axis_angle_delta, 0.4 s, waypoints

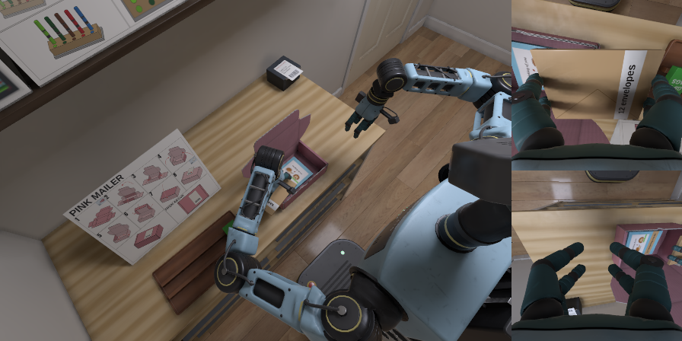R 390 -265 1001, 8 17 -98, -1 99 17, 34, tips 19 -25 130, 19 25 131, -19 26 131, -19 -25 131. L 454 77 907, 0 1 -100, -14 99 1, 112, tips 18 78 123, 19 -77 124, -19 -77 124, -19 79 123. Base. Camera 177 306 1774, 38 -25 -89, -67 -74 -8

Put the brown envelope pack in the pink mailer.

right position: 0.0 0.0 0.0; rotation: 0.99 -0.04 0.11 0.1; gripper: 3.5; thumb: 0.0 0.0 0.0; index: 0.0 0.1 0.0; middle: 0.0 0.0 0.0; ring: 0.0 0.1 0.0
left position: 1.2 -9.9 -0.9; rotation: -0.05 -0.04 -1.00 8.8; thumb: 0.0 -2.1 0.9; index: 0.0 3.2 1.0; middle: 0.0 3.6 1.0; ring: 0.0 -3.3 1.1
base: 0.0 0.0 0.0
